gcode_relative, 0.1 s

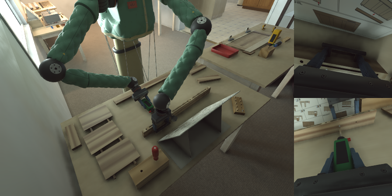R 548 -240 30, 90 2 -44, 2 -100 0, 42. L 739 -274 35, -2 0 -100, 2 -100 0, 86. Base. Camera 1155 -610 782, -62 38 -69, 57 82 -7

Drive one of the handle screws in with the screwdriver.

T1 G91 G1 X0.0 Y0.0 Z0.0 A0.0 B0.0 C0.0 S31.7
T2 G91 G1 X0.0 Y0.0 Z0.0 A0.0 B0.0 C0.0 S75.5
